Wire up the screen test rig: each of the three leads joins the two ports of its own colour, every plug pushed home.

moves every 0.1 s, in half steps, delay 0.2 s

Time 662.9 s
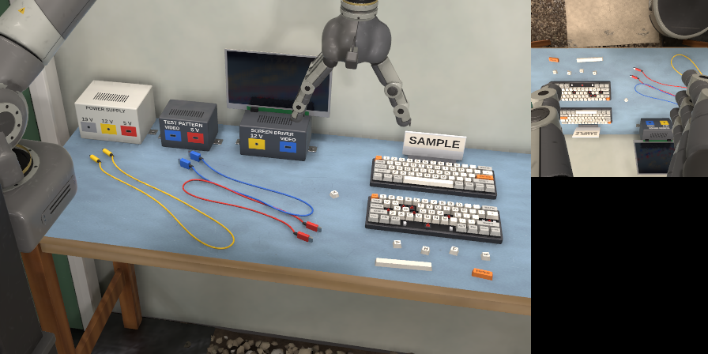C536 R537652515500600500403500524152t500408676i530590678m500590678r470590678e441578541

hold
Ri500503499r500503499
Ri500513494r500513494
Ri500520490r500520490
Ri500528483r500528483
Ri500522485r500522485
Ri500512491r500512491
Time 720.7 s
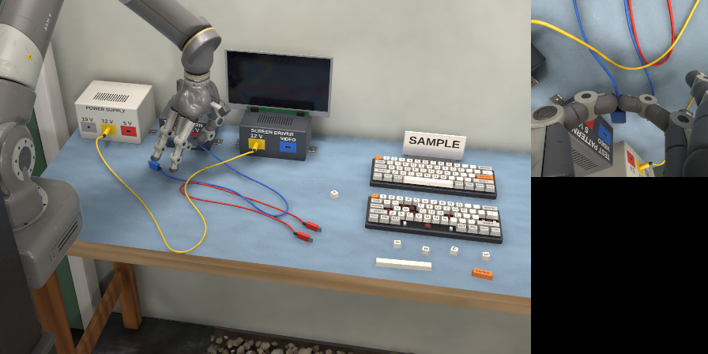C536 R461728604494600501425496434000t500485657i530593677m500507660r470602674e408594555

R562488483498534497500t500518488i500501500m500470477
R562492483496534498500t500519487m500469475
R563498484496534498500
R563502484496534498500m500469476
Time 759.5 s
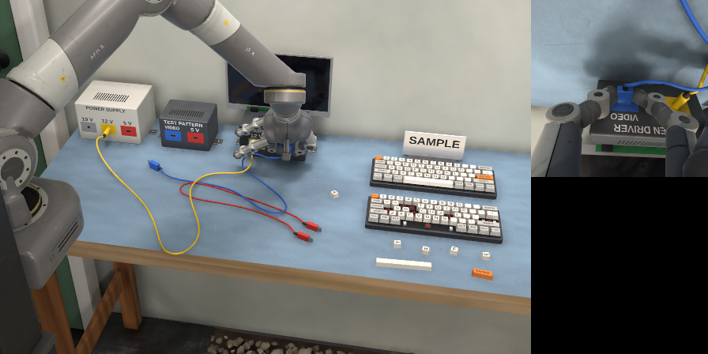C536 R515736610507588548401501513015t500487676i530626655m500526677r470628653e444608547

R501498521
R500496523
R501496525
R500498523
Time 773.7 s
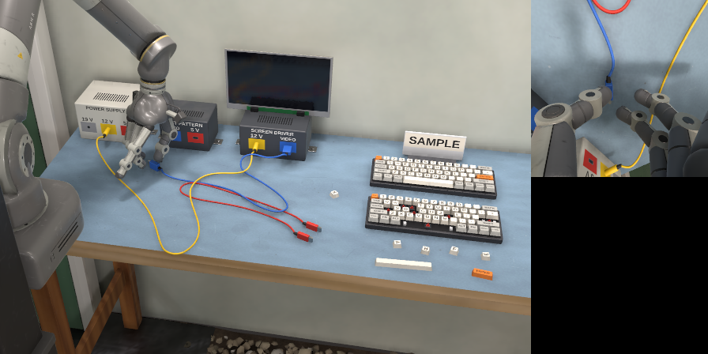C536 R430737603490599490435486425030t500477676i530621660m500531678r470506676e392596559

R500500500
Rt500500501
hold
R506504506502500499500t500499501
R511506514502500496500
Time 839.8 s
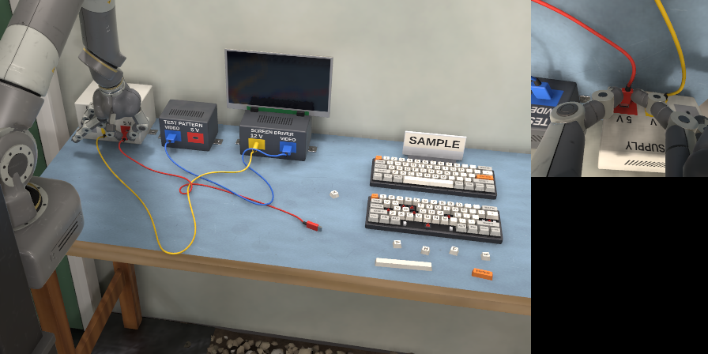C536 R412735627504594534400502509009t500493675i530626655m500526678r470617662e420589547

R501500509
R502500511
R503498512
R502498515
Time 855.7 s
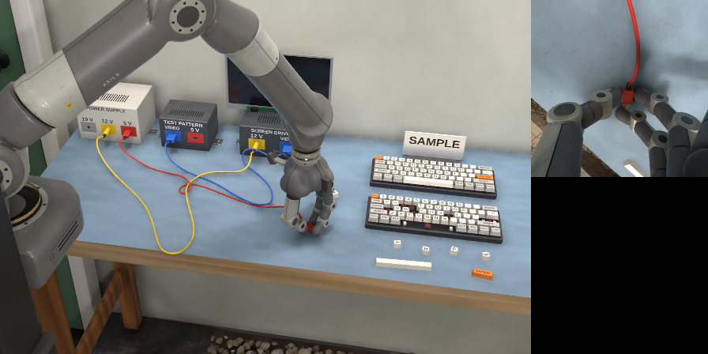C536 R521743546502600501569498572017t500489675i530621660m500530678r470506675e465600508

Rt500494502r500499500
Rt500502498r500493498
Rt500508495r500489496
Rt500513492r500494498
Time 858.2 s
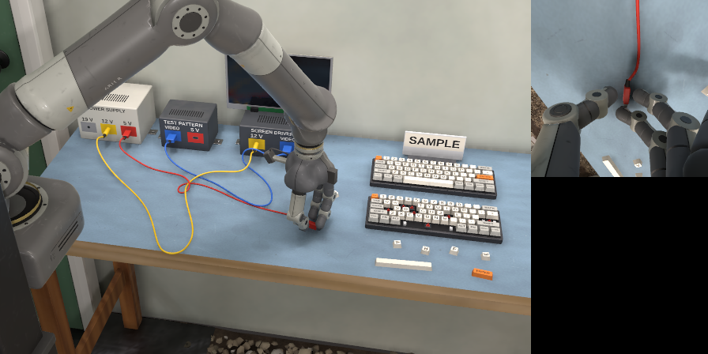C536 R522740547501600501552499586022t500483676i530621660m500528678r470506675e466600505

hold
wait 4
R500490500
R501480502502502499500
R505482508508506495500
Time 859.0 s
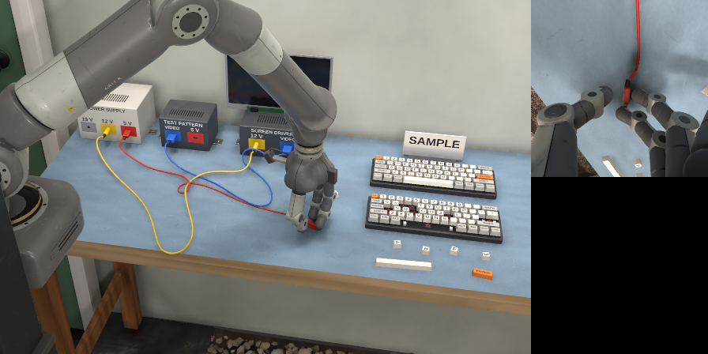C536 R522740547501600501552499586025t500479676i530621660m500527678r470506675e466600505

R511490517514510492500
R510498520512512493500
R509504518510510494500
R506508510
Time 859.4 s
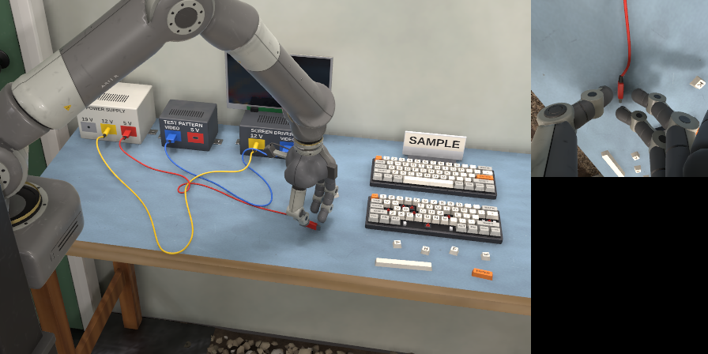C536 R523737549505600507555492583025t500479676i530621660m500527678r470506675e465597503

R501510502
R500506500502500499500
R500502500
hold
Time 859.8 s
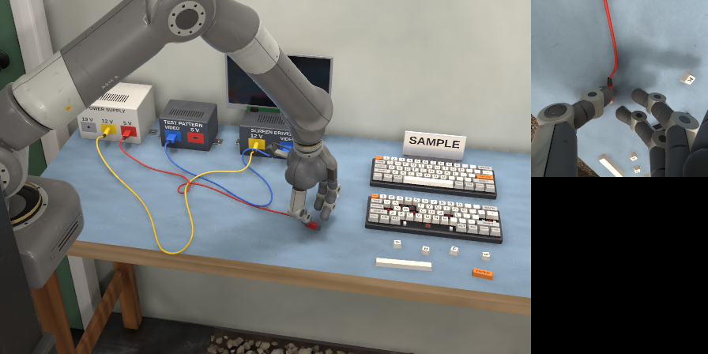C536 R524738552508599511559487580025t500479676i530621660m500527678r470506675e465598503

hold
R500502500
hold
R500502500
hold
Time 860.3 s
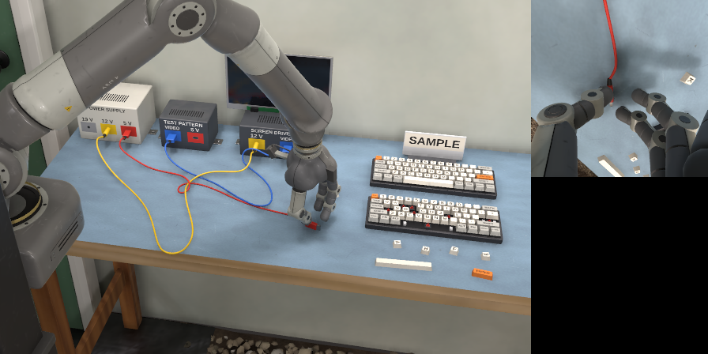C536 R525739552508599511559486580024t500479676i530621660m500527678r470506675e465598503

hold
R497502495498500501500
R493504488497500502500
R492508486493500504500
R493508488490500506500t500499501
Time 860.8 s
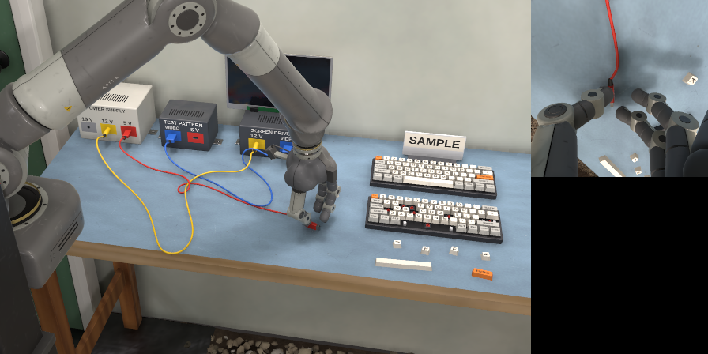C536 R524739551508599510559487580024t500480676i530621660m500527678r470506675e465598503

hold
R498500501t500499501
R499500498
Rt500500499
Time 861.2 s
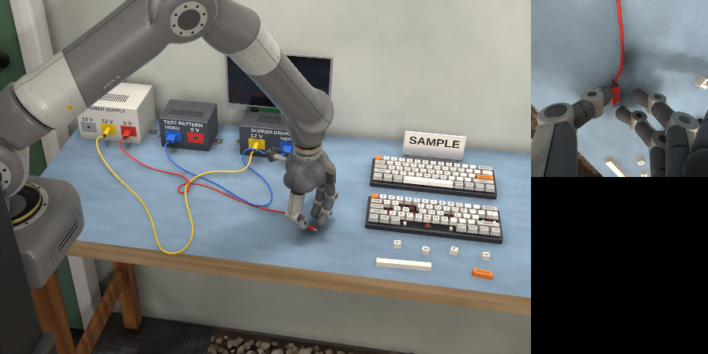C536 R523740549505600506559493580025t500479676i530621660m500527678r470506675e465599505

Rt500501499
hold
Rt500503500m500497500
Rt500502500
Rm500498500
hold
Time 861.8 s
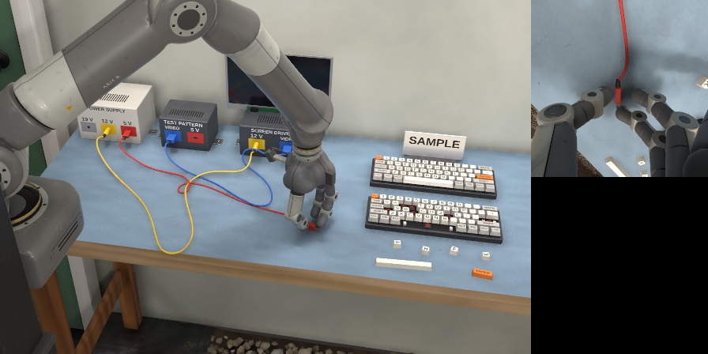C536 R523740549505600506559493580024t500479676i530621660m500527678r470506675e465599505

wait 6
R500488500
R501480502502502499500
R504484507507506496500
R506496513510510494500
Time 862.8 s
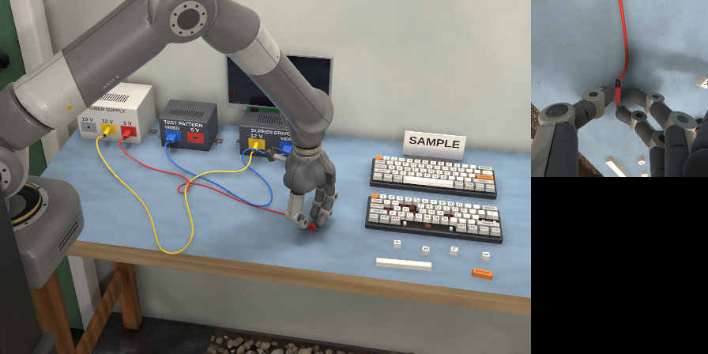C536 R523739549505600506559493580021t500481676i530621660m500525678r470506675e465598504

R504504510
R500508504503502498500
R501506502
R500502500500500500500
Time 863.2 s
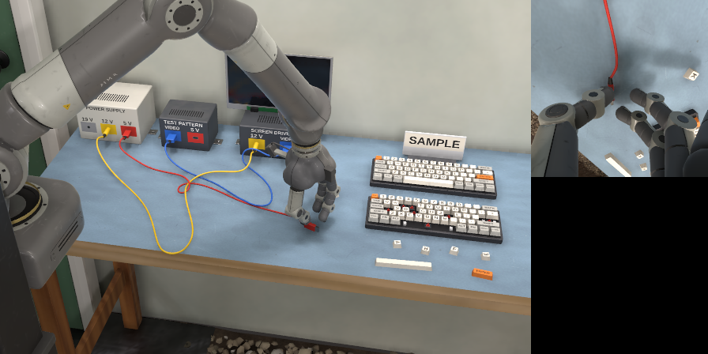C536 R524738551508599510563487577021t500481676i530621660m500525678r470506675e464597503

hold
Rt500501500
R499502498
R497504495498500501500
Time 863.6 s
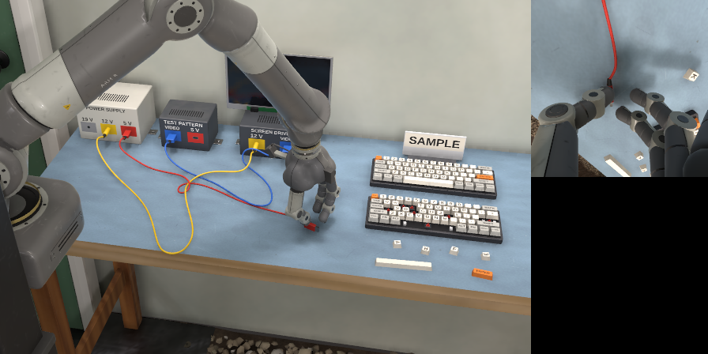C536 R524739551509599511563486577020t500481676i530621660m500525678r470506675e464597503

R494506490497500502500
R492508486493500504500t500499501
R492510486491500508500t500498502
R493518488487500510500t500497502
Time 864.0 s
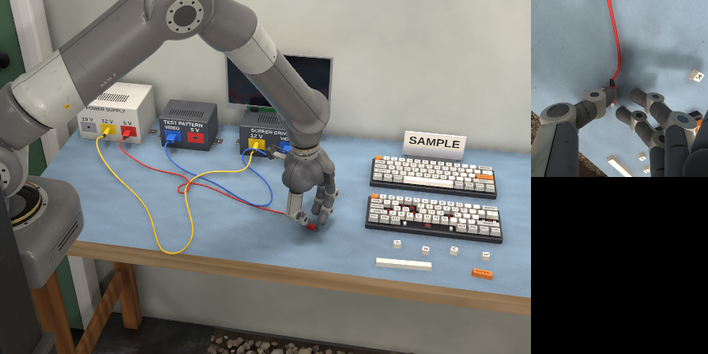C536 R522739549507599508563490577019t500482676i530621660m500525678r470506675e464597504

R492524486487500510500t500497501
R493516493t500499500
Rt500500499r500501501
Rt500500499r500503503
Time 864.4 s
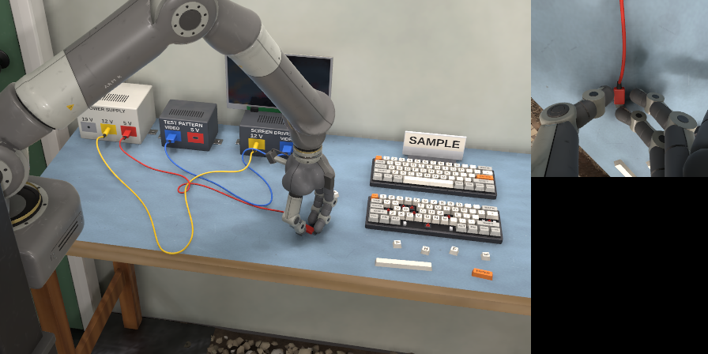C536 R521742547501600501563499577020t500481677i530621660m500525678r470505674e466600507

Rt500499499r500504504
Rt500499499r500505504
Rt500499500r500507505
Rm500498500r500510505
Rt500500501m500496500r500512505
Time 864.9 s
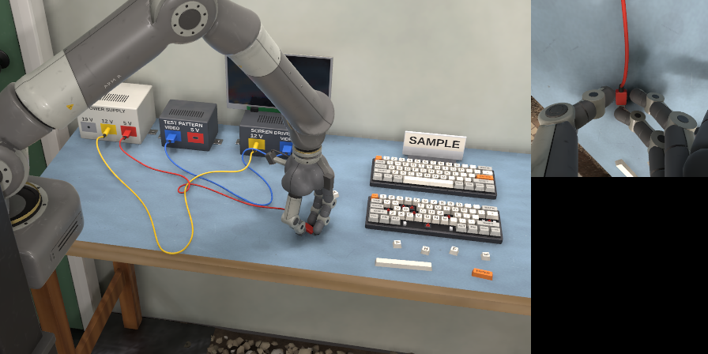C536 R521742546501600500563499577020t500481675i530621660m500525678r470504675e465600507

Rr500513505
Rr500514505
hold
Rm500497499
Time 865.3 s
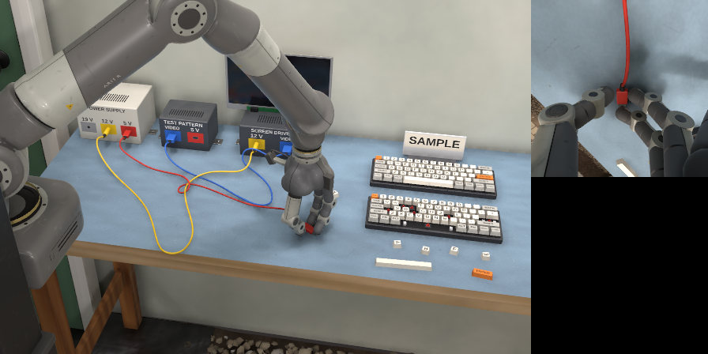C536 R521742546502600500563499577018t500481676i530621660m500522678r470506675e465600507

Rr500511504
Rm500496498r500509504
Rr500505503
Rm500496499r500502503
Rr500500502
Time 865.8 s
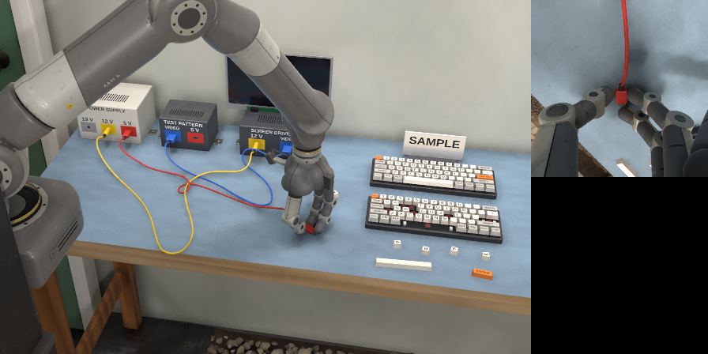C536 R521742546502600500563499577016t500481676i530621660m500520678r470509676e465600507

Rm500498500r500498502
Rm500500501r500497501
R494510499t500502500r500499499
Rt500513497m500485496r500501499
Rt500511498m500482493r500504499
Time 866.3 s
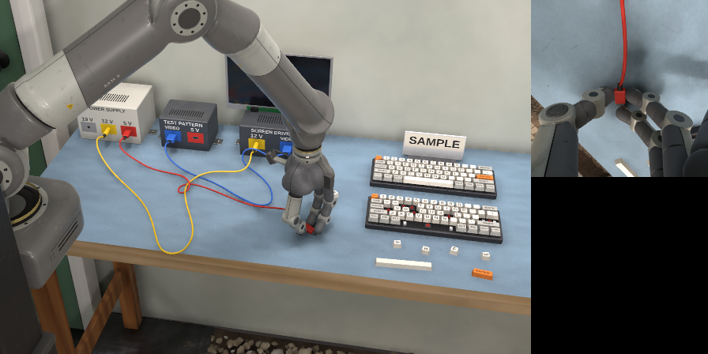C536 R521742546502600500563499578015t500481676i530621660m500519678r470505676e465600508

Rt500517495m500482492r500505501
Rt500523492m500482492r500506502
Rt500525490r500502502
Rt500527488r500500502
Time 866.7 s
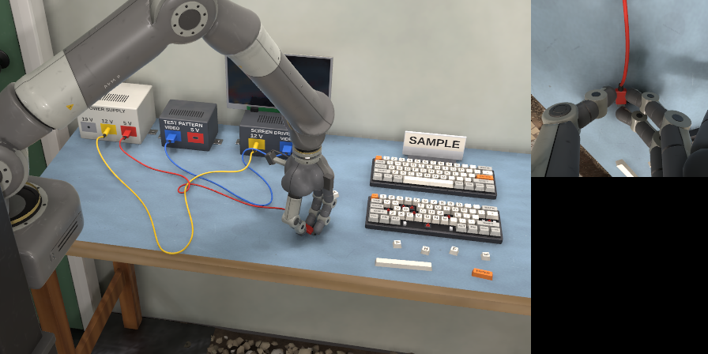C536 R521742546501600500563499578010t500484676i530621660m500518678r470507674e466600507

Rt500528486r500499503
Rt500528484r500497502
hold
hold
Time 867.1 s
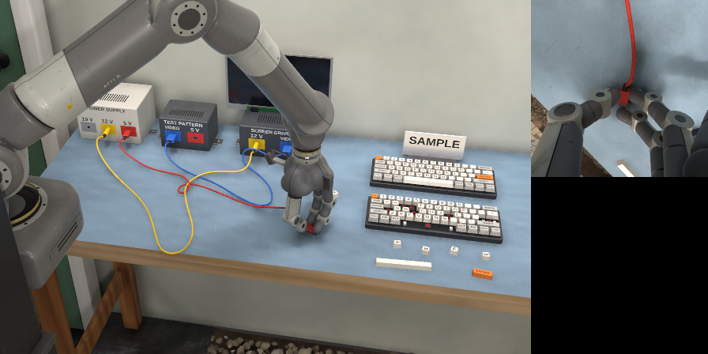C536 R521742546501600500563499577009t500490675i530621660m500523679r470506675e465600507

hold
R501496502t500495501r500510502
R501484502t500492502r500510501
R500466500t500489502r500509500
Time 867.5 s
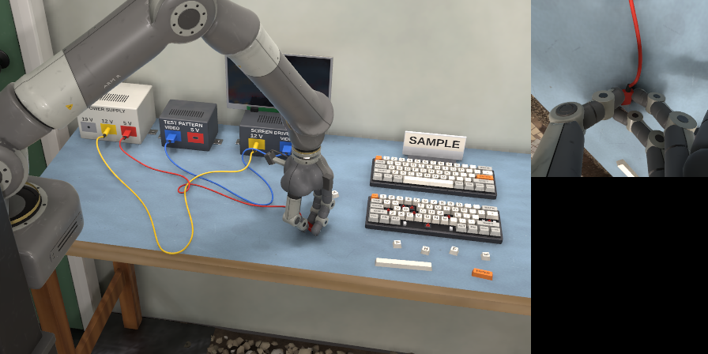C536 R521742546501600500563499577009t500495673i530621660m500527679r470500674e465600507

R498450501500498500500r500509500
R487444510499490498500t500506498r500501500
R477448519499480498500t500519495m500486494r500497501
R467466527498472497500
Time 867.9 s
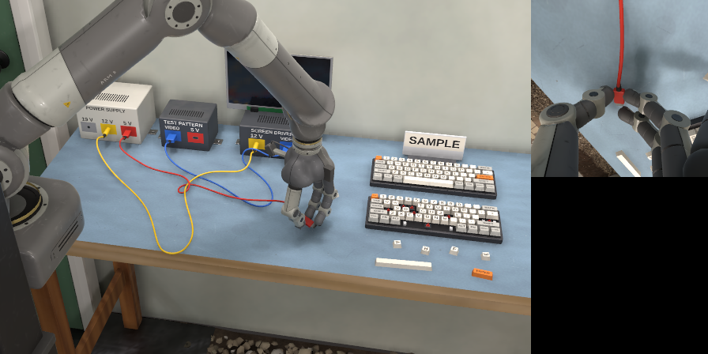C536 R521735546501600501563499578011t500479677i530621660m500514676r470510675e463596506

R462486530497466495500
R461494531497464495500t500516495m500483493r500493498
R461496531497464495500t500514495m500482492r500489497
R459496533497464495500m500481492r500485495
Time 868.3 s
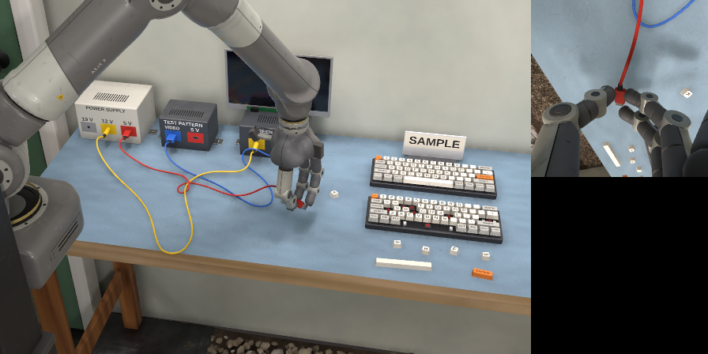C536 R514728552504600500546498589010t500483677i530621660m500516677r470511677e457589507

R459496533498466497500r500484493
R462496533500466496500r500483491e486488504
R460498530499464494500r500494495e484488505
R460498530499464494500
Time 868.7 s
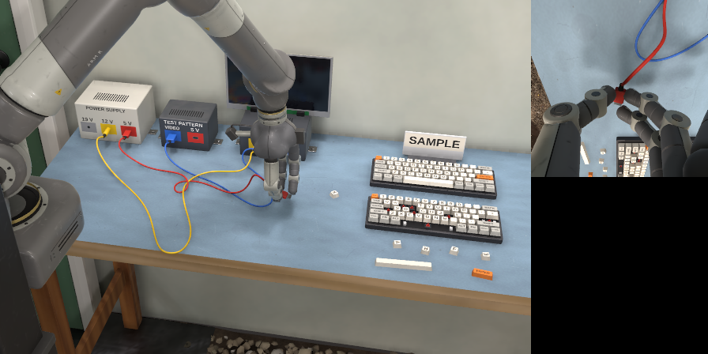C536 R505727559508600499520499598009t500483677i530621660m500516677r470502675e452586510

R461496531501466494500
R461498531501466494500
R460500530501464494500
R461500531501464494500
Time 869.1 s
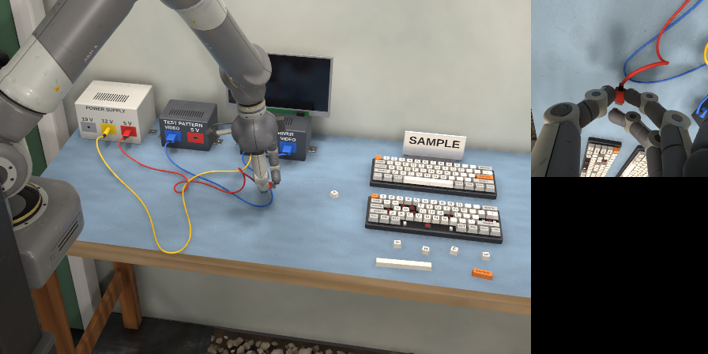C536 R496726566513599502492499600009t500483677i530621660m500516677r470496670e449583512

R461502531501464494500
R461502531502466496500
R461502531502466496500
R461504529504464495500
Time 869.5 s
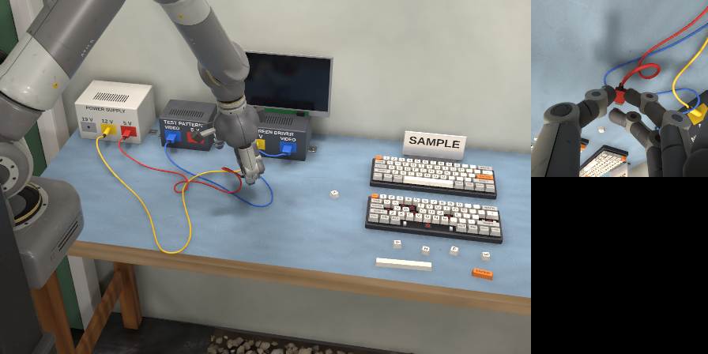C536 R488726573516599507465499594009t500483677i530621660m500516677r470496670e445582514

R460506530504464495500
R461506531504466495500
R461506531504464495500
R462506530504464495500
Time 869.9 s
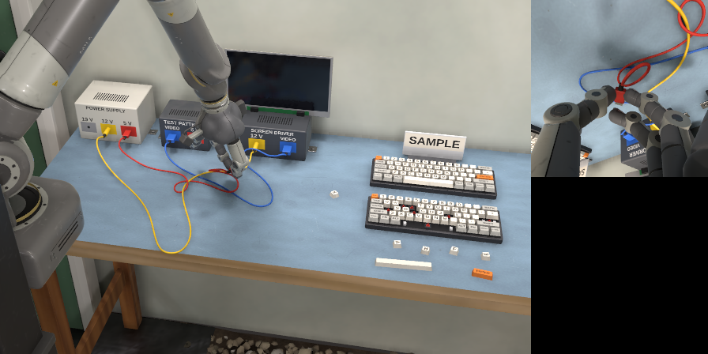C536 R479727580516598513440499580009t500483677i530621660m500516677r470496670e443581516

R461508529505466497500
R462508530505466497500
R462508530505464497500
R461510529505464497500
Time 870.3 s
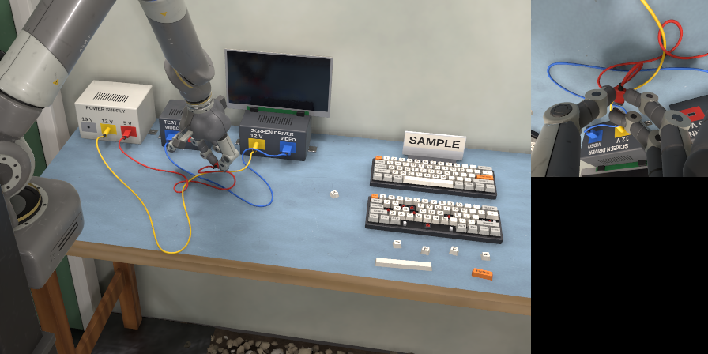C536 R470728587515597521421499561009t500483677i530621660m500516677r470496670e442581518

R461510529506464499500
R462508530506464499500
R465508531506466499500
R466508528506468499500
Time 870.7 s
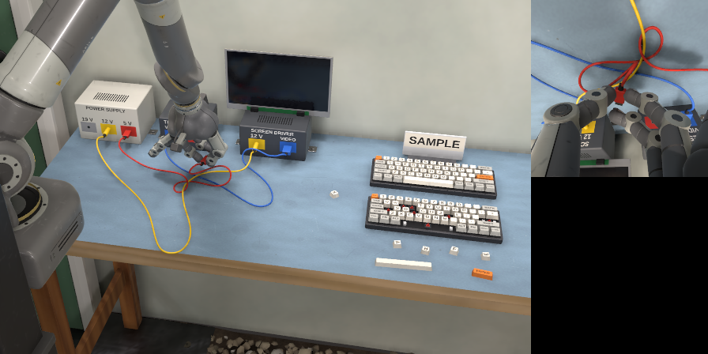C536 R461731594510595528407499537009t500483677i530621660m500516677r470496670e443583520

R473506524504474500500
R482504513503484501500
hold
hold
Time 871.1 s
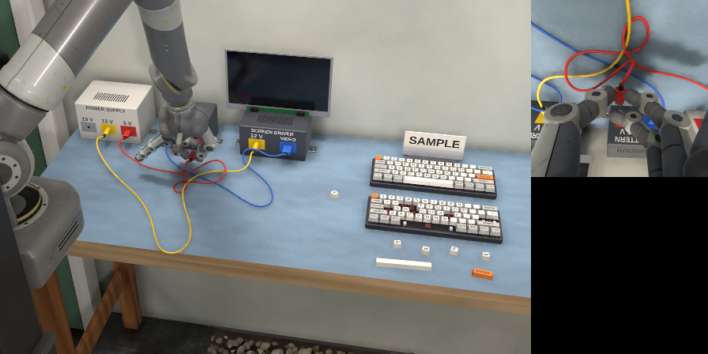C536 R454732601504594533401500513009t500483677i530621660m500516677r470496670e446586521

hold
R500500500t500519490i500505495m500482492r500516507
Rt500520490r500515506
Rt500519490r500518508
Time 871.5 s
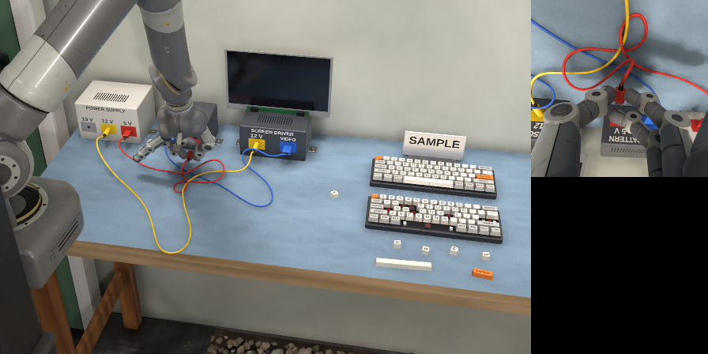C536 R453732601503594534401499511009t500483677i530621660m500516677r470496670e447587520

Rt500517491m500479491r500519506
Rt500516492r500519506
Rt500515493r500520504
Rr500520503
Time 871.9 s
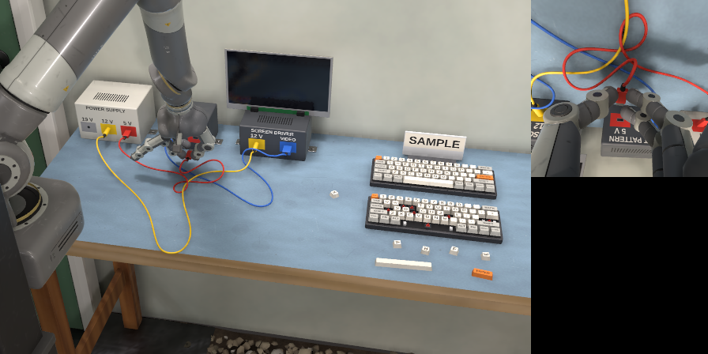C536 R453732601503594534401499511009t500486675i530626656m500519678r470516679e447587520

Rm500477490r500521502
Rr500521501
Rt500514493r500521500
Rr500521498
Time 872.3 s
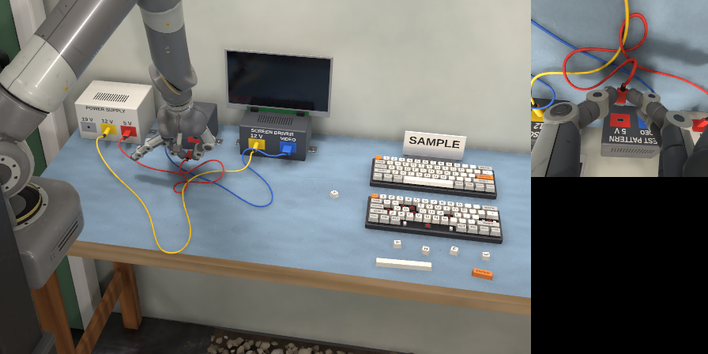C536 R453732601503594534401499511009t500486675i530626655m500519677r470541683e447587520

Rr500521497
Rr500508496
Rr500517496
Rr500520494
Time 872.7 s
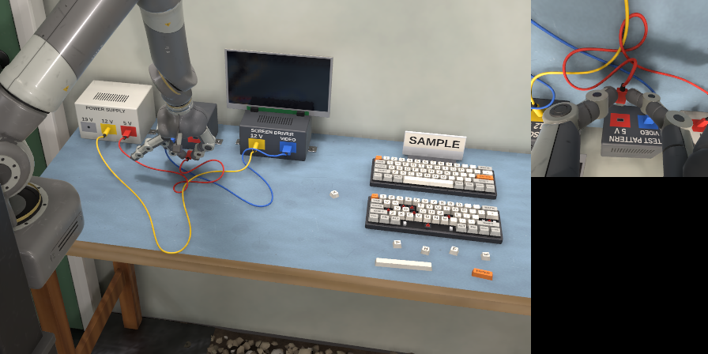C536 R453732601503594534401499511009t500486675i530626655m500519677r470566682e447587520

Rr500520494
Rr500520492
Rr500520491
Rr500517492
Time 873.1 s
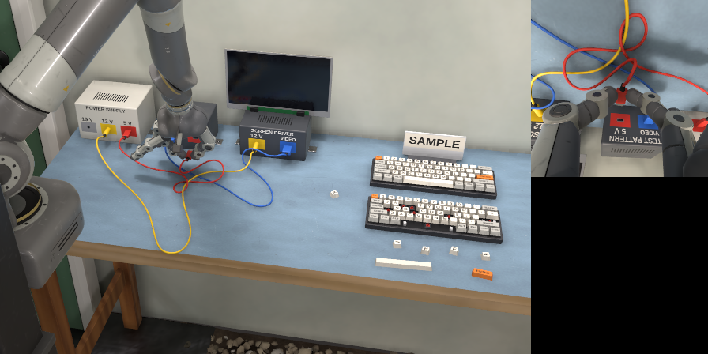C536 R453732601503594534401499511009t500486675i530626655m500519677r470586677e447587520

Rr500513493
Rr500509495
Rr500507496
hold
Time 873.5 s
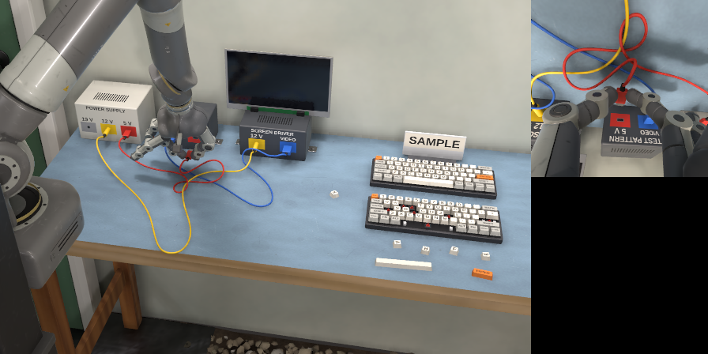C536 R453732601503594534401499511009t500486675i530626655m500519677r470607667e447587520

hold
R500502519500500496500
R498506539499500494500
R495508548499498494500
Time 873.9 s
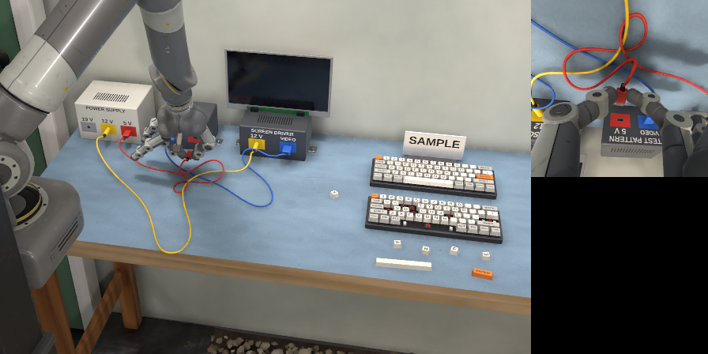C536 R453732601503594534401499511009t500486675i530626655m500519677r470614664e447587520

R499508543499498491500
R501504539
R500502538500500496500
R504502528
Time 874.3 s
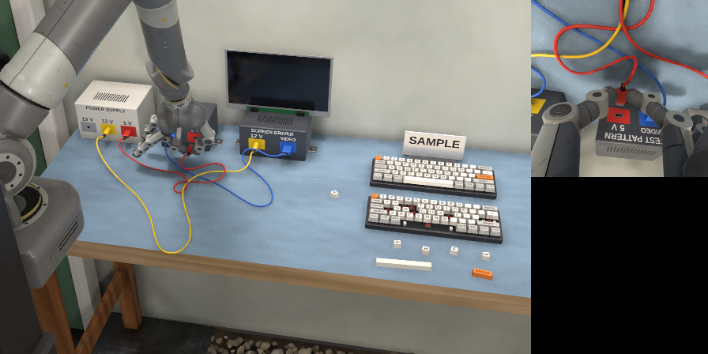C536 R453734610508594533401505510009t500486675i530626655m500519677r470614664e443589529

R504500521501500497500
hold
R499500503
hold
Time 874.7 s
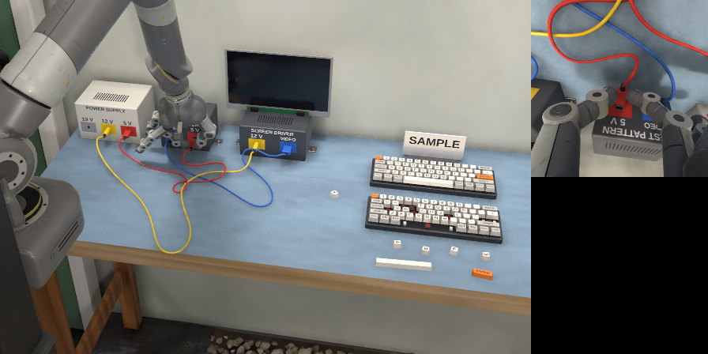C536 R454735617510594533401507510009t500486675i530626655m500519677r470614664e442591534

hold
R499498503
R499498506
R499500506
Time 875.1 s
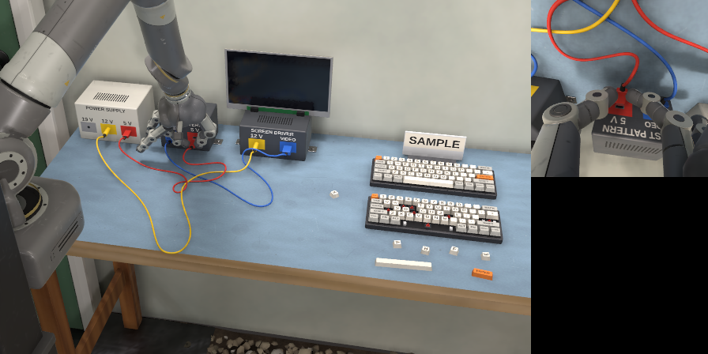C536 R454735617510594533401507510009t500486675i530626655m500519677r470614664e441591534

R500500507
R503500508
R501500506
R501500506r500504498
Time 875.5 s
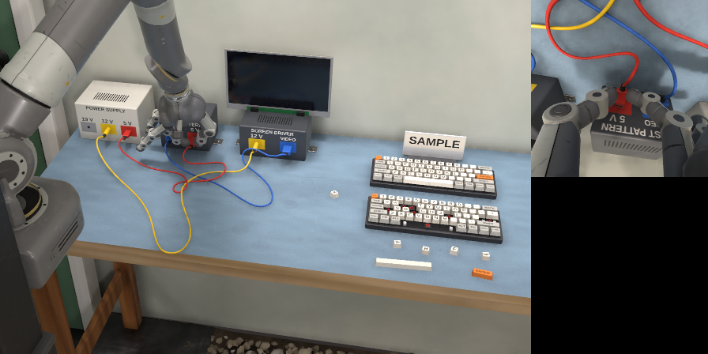C536 R453735619510594533401507510009t500486675i530626655m500518677r470614664e441592535

R500500507
R501500506r500504498
Rr500504497
Rr500505497
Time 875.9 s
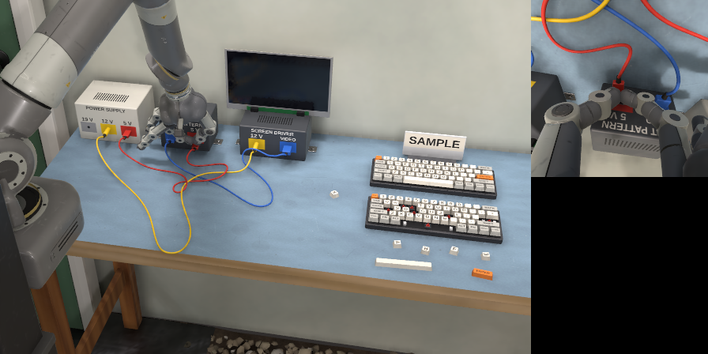C536 R454735620510594533401507510000t500491673i530626655m500510674r470617662e442593535

Rr500505497
R500498500r500504497
R500494500r500503497
R501492497507498503500
